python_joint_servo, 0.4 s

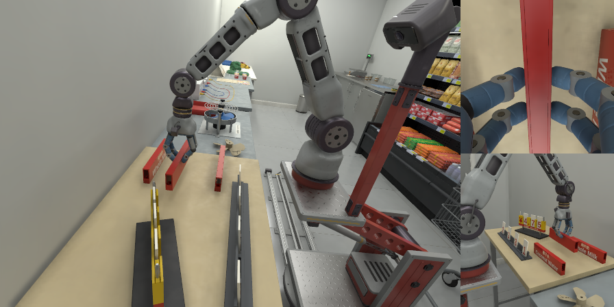R joints -6 26 112 0 41 9, 783 53 102, 2 0 -100, 100 -6 2, 16, tips 18 -15 146, 18 17 146, -18 17 146, -18 -15 146. Torso joints 412. Camera 644 769 499, -4 -89 -45, -99 -2 12
arm.servo_j([-0.105, 0.450, 1.962, -0.001, 0.715, 0.162])
arm.gripper.move(0.016)
arm.move_thumb(0.018, -0.015, 0.146)
arm.move_index(0.018, 0.017, 0.146)
arm.move_middle(-0.018, 0.017, 0.146)
arm.move_ring(-0.018, -0.015, 0.146)
torso.move(0.412)

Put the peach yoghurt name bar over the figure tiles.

arm.servo_j([-0.112, 0.418, 1.945, 0.000, 0.765, 0.125])
arm.gripper.move(0.001)
arm.move_thumb(0.018, 0.001, 0.139)
arm.move_index(0.018, -0.006, 0.135)
arm.move_middle(-0.018, -0.006, 0.135)
arm.move_ring(-0.018, 0.008, 0.135)
